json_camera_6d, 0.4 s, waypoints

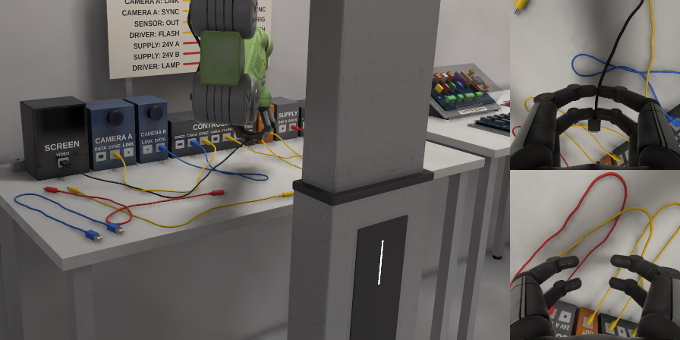R 194 -115 1953, -3 95 30, -48 25 -84, 40, tips 18 -28 131, 18 28 130, -18 28 131, -18 -28 131. L -7 -79 1759, -3 96 29, -96 -10 26, 0, tips 18 9 132, 18 -5 131, -18 -8 130, -18 8 130. Base. Camera 551, 2 -95 -30
{"right": {"position": [0.194, -0.115, 1.953], "rotation": [0.876, 0.172, -0.451, -0.481, 0.253, -0.839], "gripper": 0.040, "thumb": [0.018, -0.028, 0.131], "index": [0.018, 0.028, 0.130], "middle": [-0.018, 0.028, 0.131], "ring": [-0.018, -0.028, 0.131]}, "left": {"position": [-0.007, -0.079, 1.759], "rotation": [-0.276, 0.272, -0.922, -0.961, -0.104, 0.257], "gripper": 0.000, "thumb": [0.018, 0.009, 0.132], "index": [0.018, -0.005, 0.131], "middle": [-0.018, -0.008, 0.130], "ring": [-0.018, 0.008, 0.130]}, "base": [0.000, 0.000, 0.000]}

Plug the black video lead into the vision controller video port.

{"right": {"position": [0.194, -0.115, 1.954], "rotation": [0.876, 0.173, -0.450, -0.481, 0.252, -0.840], "gripper": 0.041, "thumb": [0.018, -0.028, 0.131], "index": [0.018, 0.028, 0.130], "middle": [-0.018, 0.028, 0.131], "ring": [-0.018, -0.028, 0.131]}, "left": {"position": [-0.088, -0.071, 1.801], "rotation": [0.252, 0.296, -0.921, -0.967, 0.056, -0.247], "gripper": 0.000, "thumb": [0.018, 0.004, 0.128], "index": [0.018, 0.005, 0.126], "middle": [-0.018, -0.001, 0.126], "ring": [-0.018, 0.001, 0.126]}, "base": [0.000, 0.000, 0.000]}
